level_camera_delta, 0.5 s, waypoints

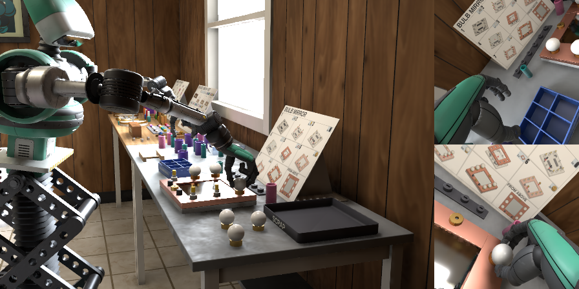R 70 391 1410, 0 100 1, 95 -1 30, 31, tips 15 22 124, 24 69 124, 6 67 124, -10 43 56, -22 42 51. L -132 308 1821, 1 100 -1, -99 1 14, 55, tips 15 -12 124, 24 -82 126, 7 -82 125, -10 -40 66, -22 -39 60. Base. Camera 1222, 0 19 98, 100 1 0

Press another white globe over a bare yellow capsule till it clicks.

R500496498499500501485t502529491i498487497m500490497r500500500l501499500 L503501500500500500499t500500500i500500500m500500500r500500500l500499499 B500500500
